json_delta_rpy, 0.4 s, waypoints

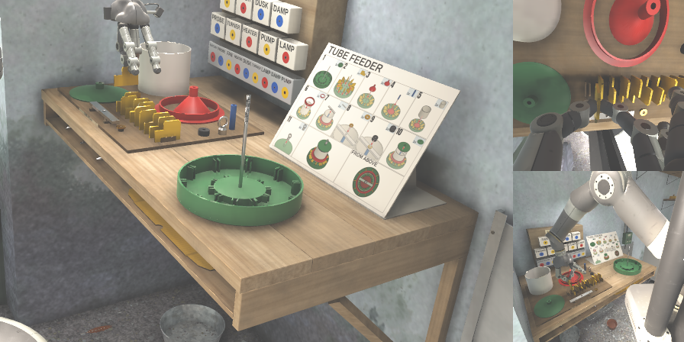R 372 486 973, 8 -11 -99, 54 -83 14, 0, tips 0 -13 176, 30 108 170, 0 10 178, -30 108 170. Camera 703 -1223 1433, 2 92 -40, 100 2 10

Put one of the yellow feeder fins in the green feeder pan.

{"arm": {"position": {"x": 54.0, "y": -96.6, "z": 43.8}, "rotation": {"roll": 0.1, "pitch": 0.4, "yaw": -9.7}, "thumb": {"thumb_x": 0.0, "thumb_y": 10.6, "thumb_z": -4.7}, "index": {"index_x": 0.0, "index_y": -9.4, "index_z": 4.7}, "middle": {"middle_x": 0.0, "middle_y": -17.8, "middle_z": -8.0}, "ring": {"ring_x": 0.0, "ring_y": -9.4, "ring_z": 4.7}}}
